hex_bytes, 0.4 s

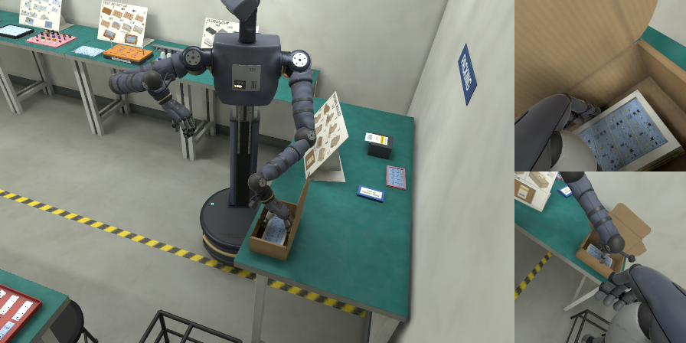R -251 813 1193, 0 100 0, 93 0 -37, 46, tips 15 16 124, 21 77 126, 4 77 125, -13 77 121, -27 79 109. L 133 1127 978, -3 100 -6, -95 -1 32, 96, tips 15 9 124, 21 -104 125, 4 -104 125, -13 -104 121, -27 -99 105. Base. Camera 1956, 3 65 76, 100 -5 0

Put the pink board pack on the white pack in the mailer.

80080080080080080086280080080080080080080080080080080080080080080083F8074DA80080580F000800800800800800800800800800800800800800800800800800800
